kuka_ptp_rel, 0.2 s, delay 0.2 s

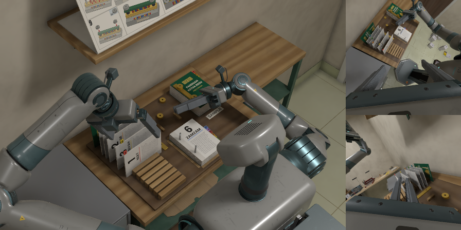R joints 17 46 -8 102 -56 65 -29, 573 -232 170, 24 97 -10, 76 -25 -60, 13. L joints 108 42 -65 121 125 -86 41, 416 85 419, -4 -45 -89, -74 -59 33, 128. Torso joints 732. Base. Camera -319 631 1512, 49 -46 -74, -65 -76 5

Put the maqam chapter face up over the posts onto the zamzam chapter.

R: PTP_REL {A1 9.79, A2 -4.34, A3 -5.81, A4 -9.76, A5 -4.40, A6 7.75, A7 -9.14}
L: PTP_REL {A1 0.05, A2 0.00, A3 0.02, A4 0.08, A5 0.03, A6 0.02, A7 0.08}
